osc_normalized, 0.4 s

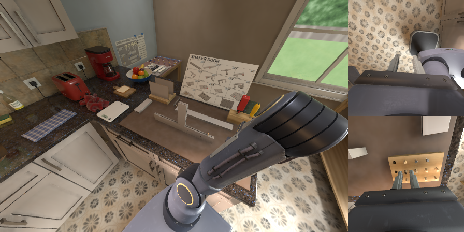R 13 -503 973, 1 0 -100, -97 -26 -1, 18. L 199 329 1127, 0 0 -100, 0 -100 0, 36. Base. Head -46 45. Camera 26 -59 1593, 49 -51 -70, -72 -69 0

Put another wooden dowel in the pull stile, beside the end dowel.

[0.000, -0.004, -0.053, 0.000, 0.000, 0.000, 0.67, 0.000, 0.000, 0.000, 0.000, 0.000, 0.000, 0.35, 0.000, 0.000, 0.000, 0.000, 0.000]
